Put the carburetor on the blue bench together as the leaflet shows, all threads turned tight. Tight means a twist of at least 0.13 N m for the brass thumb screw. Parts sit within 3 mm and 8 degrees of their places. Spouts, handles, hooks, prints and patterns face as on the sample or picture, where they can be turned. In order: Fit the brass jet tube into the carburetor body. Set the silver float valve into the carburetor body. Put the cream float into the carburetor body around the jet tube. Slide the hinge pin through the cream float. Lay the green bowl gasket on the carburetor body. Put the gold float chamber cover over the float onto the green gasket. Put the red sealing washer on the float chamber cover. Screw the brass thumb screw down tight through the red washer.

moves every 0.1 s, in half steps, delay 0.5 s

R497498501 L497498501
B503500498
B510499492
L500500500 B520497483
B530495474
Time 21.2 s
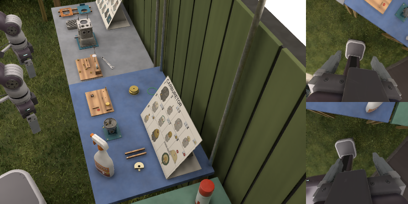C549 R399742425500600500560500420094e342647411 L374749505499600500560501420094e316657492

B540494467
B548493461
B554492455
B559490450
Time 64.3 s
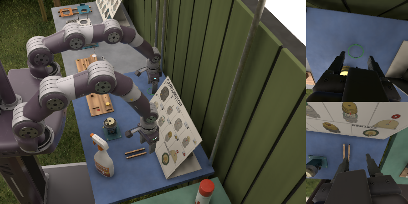C549 R508800438500600500557500418053e467686430 L514822550500600500528500404071e466718534

hold
hold
hold
L499496497
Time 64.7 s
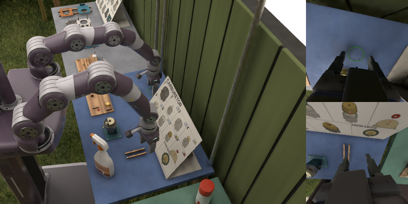C549 R508800438500600500557500418053e467686430 L514824551500600500530500405071e466720534

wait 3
L497506501
L495516504
L498518504
L497514501
L498506499
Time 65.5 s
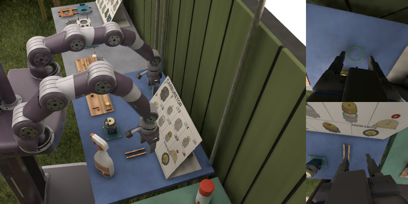C549 R508800438500600500557500418053e467686430 L515824550500600500530500405071e466719534

hold
hold
L498498499500500500484
hold
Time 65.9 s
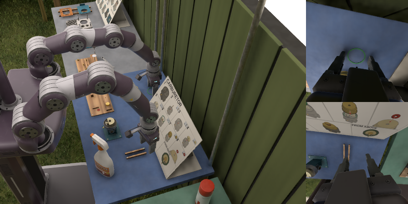C549 R508800438500600500557500418053e467686430 L515828551500600500530500405071e466723535

hold
hold
L496494498
L496480498
L496460498
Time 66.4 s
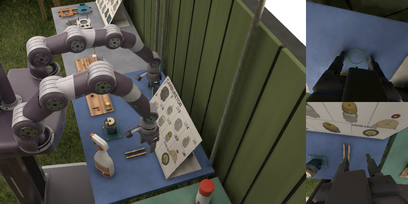C549 R508800438500600500557500418053e467686430 L515828551500600500530500405056e466723535

L492436489
L481424476
L464438450
L448458428
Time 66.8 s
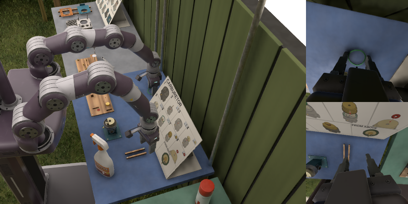C549 R508800438500600500557500418053e467686430 L514827551500600500530500405055e466722535

L440472419
L437476415
L437478415
L437478415
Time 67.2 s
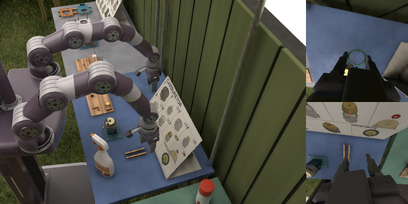C549 R508800438500600500557500418053e467686430 L512814547501600500531500405055e464706531

L435478414
L437478415
L437478415
L435480414
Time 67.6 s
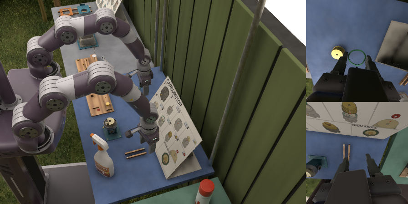C549 R508800438500600500557500418053e468686430 L499809530501600501531500405055e460692521

L435482414497500501500
L435486414
L437490415
L442494420
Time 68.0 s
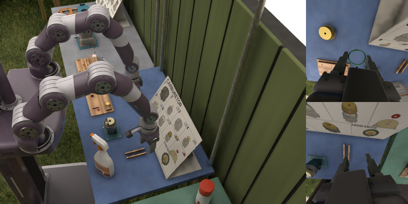C549 R508800438500600500557500418053e468686430 L486804512500600501530501405055e454683509

L449498431
L459504446
L473510467
L487516486
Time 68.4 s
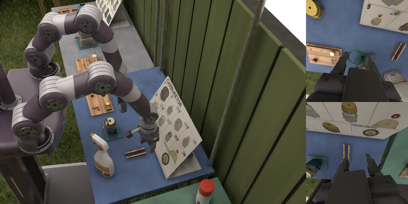C549 R508800438500600500557500418053e468686430 L472801494501600501531500405055e447678497

L495512497
hold
hold
hold
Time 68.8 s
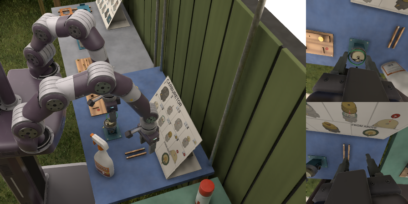C549 R508800438500600500557500418053e468686430 L463801481501600501530501405055e444677488

hold
hold
hold
hold
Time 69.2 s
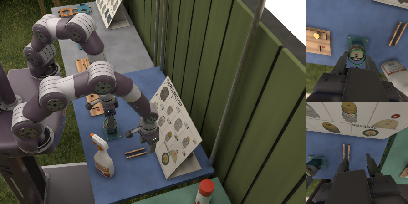C549 R508800438500600500557500418053e468686430 L462803480500600500530500405055e444679487

L499500502
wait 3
L497500501
L497506501
L497510501
L498510499
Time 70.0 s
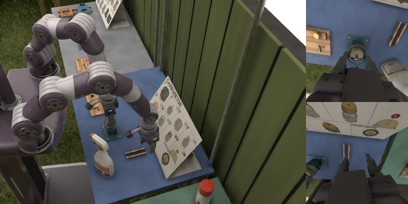C549 R508800438500600500557500418053e468686430 L462803480500600500530500405055e445679487

L498508499
L497508501
L497510501
L497510501
L497508501
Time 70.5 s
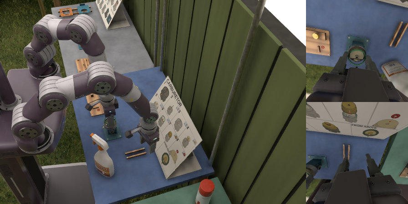C549 R508800438500600500557500418053e468686430 L462805480500600500530500405055e445680487

L499508502
L499506502500500500507
L499502502
hold
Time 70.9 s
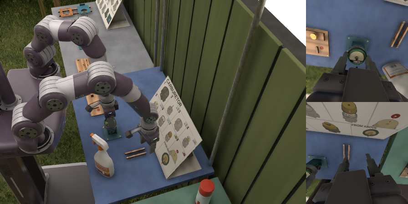C549 R508800438500600500557500418053e468686430 L462807480500600500530500405055e447682486

hold
hold
hold
hold
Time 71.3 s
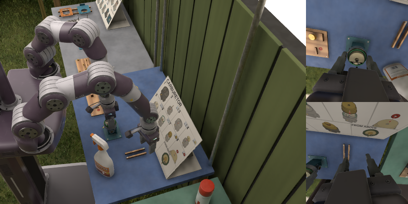C549 R508800438500600500557500418053e468686430 L462809480500600500530500405062e448684486

Re498502499 L497482501e500484500
L500466504
L509458525
L518460551
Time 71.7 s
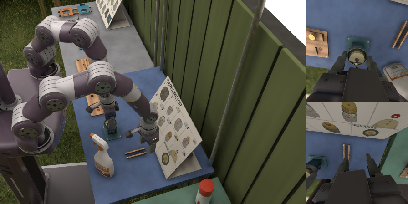C549 R508800438500600500557500418053e468686430 L462809480500600500530500405062e448684486

L526476574
L533498589
L535510595
L534516596503498499515
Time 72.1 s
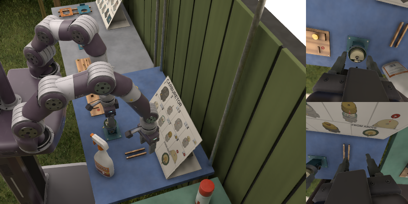C549 R508800438500600500557500418053e467687430 L463803482500600500530500405062e446678489

L533520594
L533522594503500499500
L533524594
L533526594
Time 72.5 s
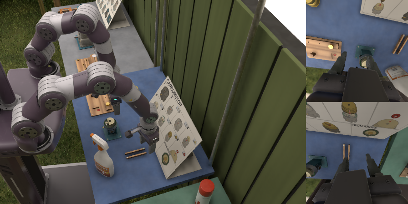C549 R508800438500600500557500418053e467687430 L470801500500600499530499405062e449677503

L533526594
L534526592
L533524589
L530526583
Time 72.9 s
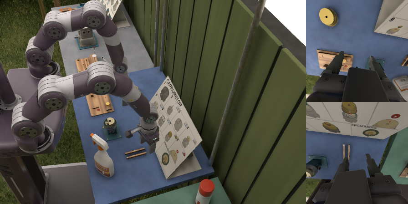C549 R508800438500600500557500418053e467687430 L477806520500600500531500405077e454683517

L523530565
L514534544
L507530524
L502522508
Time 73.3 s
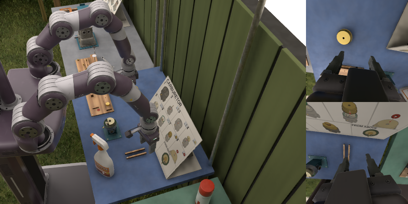C549 R508800438500600500557500418053e467687430 L484811537500600499531499405077e456689527

L500510500
hold
hold
hold
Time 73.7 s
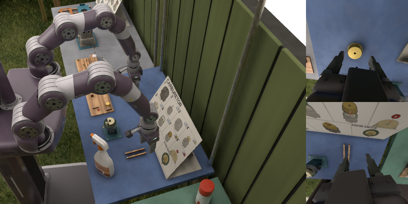C549 R508800438500600500557500418053e467687430 L489819549500600500531500405077e459700537

hold
hold
hold
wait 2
L496506500
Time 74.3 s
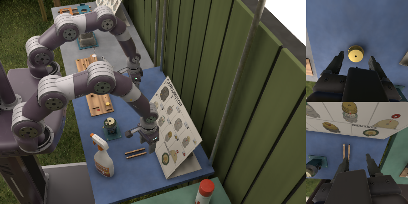C549 R508800438500600500557500418053e467687430 L489820550500600500531500405077e459701537

L495516502
L496520503
L496518503
L497514501
L498510499
L498506499
hold
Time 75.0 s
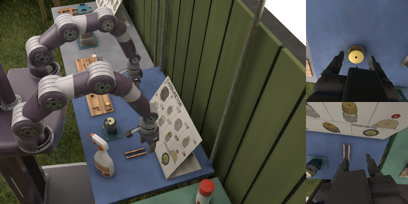C549 R508800438500600500557500418053e467687430 L489824550500600500531500405077e460704538

hold
L498498499500500500473
hold
hold
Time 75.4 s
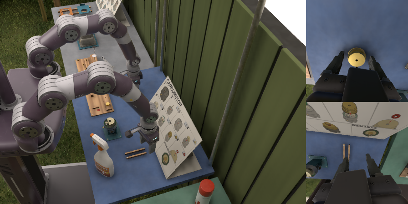C549 R508800438500600500557500418053e467687430 L488826550500600500531500405077e460706538

hold
L498494499
L498480499500500500495
L497462496
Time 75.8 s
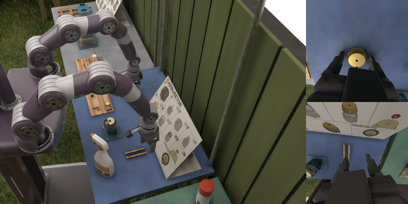C549 R508800438500600500557500418053e467687430 L488827550500600500531500405054e460707538

L495440488
L489424474
L480434445
L469454419
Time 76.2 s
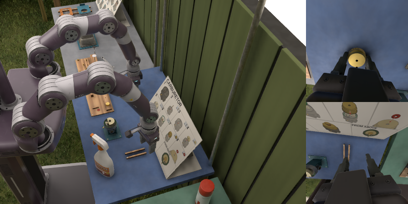C549 R508800438500600500557500418053e467687430 L489825550500600500531500405054e460705538

L464468407
L464472405
L463474402
L463474402
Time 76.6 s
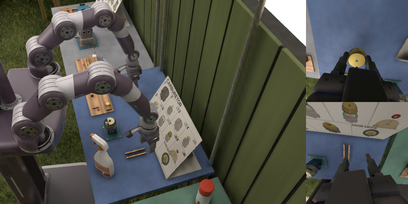C549 R508800438500600500557500418053e467687430 L486811544500600500531500405054e456692533

L464474405
L462476404497500501500
L460480403
L463482402
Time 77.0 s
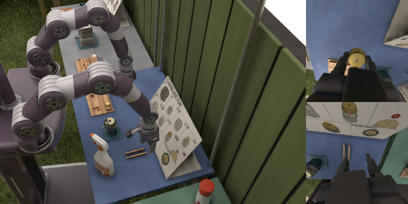C549 R508800438500600500557500418053e467687430 L480806527500600501531501405054e454685523

L462488404
L463492406
L468496421
L475502438497500501500
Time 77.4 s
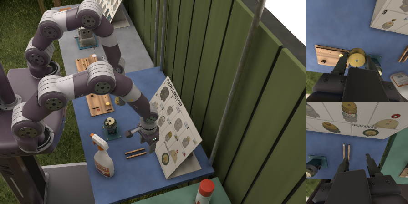C549 R508800438500600500557500418053e467687430 L471800504500600501531501405054e448677505

L484510464
L493516484
hold
L498504499
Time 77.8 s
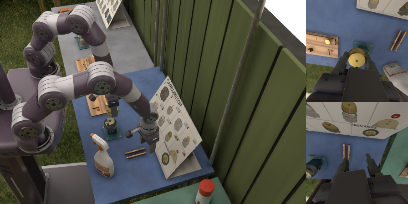C549 R508800438500600500557500418053e467687430 L464798485500600501531501405054e443675491

hold
hold
hold
hold
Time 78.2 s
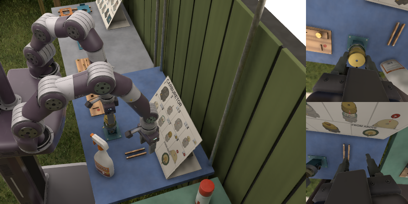C549 R508800438500600500557500418053e467687430 L462801480500600500531500405054e443676488

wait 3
L497500501
L497506501
L497510501501500498500
L497510501
L496508500
L497510501
